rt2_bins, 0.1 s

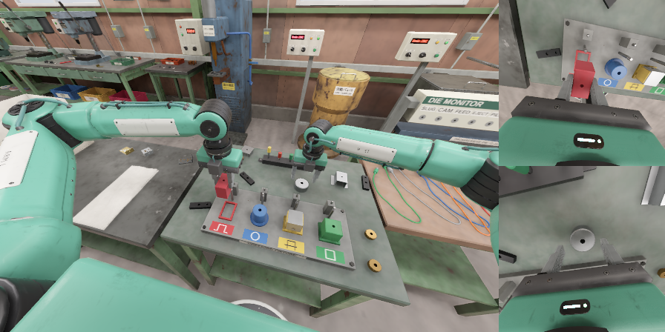R 631 -83 61, -1 1 -100, 0 -100 -1, 72. L 442 175 173, 0 0 -100, -1 -100 0, 33. Base. Camera 137 21 558, 70 17 -69, 24 -97 0

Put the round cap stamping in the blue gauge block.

0 128 128 128 128 128 128 88 127 128 113 128 128 128 201 128 128 128
